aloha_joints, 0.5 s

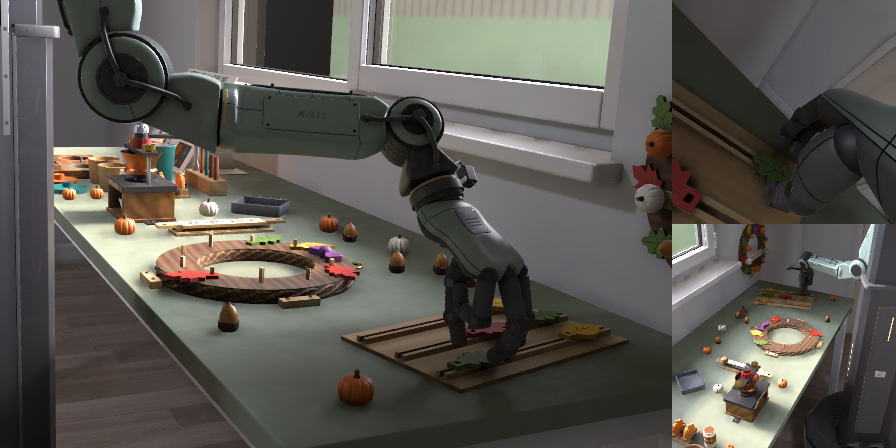R joints -47 10 78 -32 -69 63, 505 327 42, -1 0 -100, 99 -15 -1, 45, tips 20 25 149, 30 89 150, 8 89 150, -13 48 80. Torso joints 762. Base. Camera 1035 -559 380, -64 74 -20, 75 66 5
[-0.824, 0.171, 1.368, -0.557, -1.208, 1.092, 0.39, 0.020, 0.025, 0.149, 0.030, 0.089, 0.150, 0.008, 0.089, 0.150, -0.013, 0.048, 0.080, 0.762, 0.000, 0.000, 0.000]

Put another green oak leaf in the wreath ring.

[-0.824, 0.174, 1.314, -0.571, -1.162, 1.124, 0.41, 0.020, 0.023, 0.148, 0.031, 0.089, 0.150, 0.008, 0.090, 0.150, -0.013, 0.049, 0.080, 0.762, 0.000, 0.000, 0.000]
